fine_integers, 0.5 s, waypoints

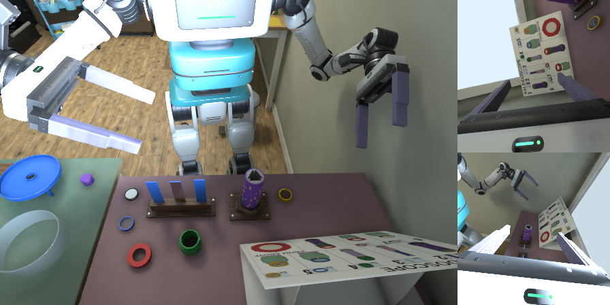R 467 -193 1107, 16 88 -46, 99 -14 7, 128. L 505 309 1019, 84 -37 -39, -38 11 -92, 128. Base. Camera 804 -114 1386, -63 16 -76, 21 98 3
46698,-19282,110668,-16608,-15101,-10895,12800,50495,30866,101915,-12662,18319,-12586,12800,0,0,0

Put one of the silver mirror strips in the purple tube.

46515,-19378,110784,-16616,-15098,-10941,12800,50502,30678,101993,-12597,18394,-12649,12800,1255,46,383
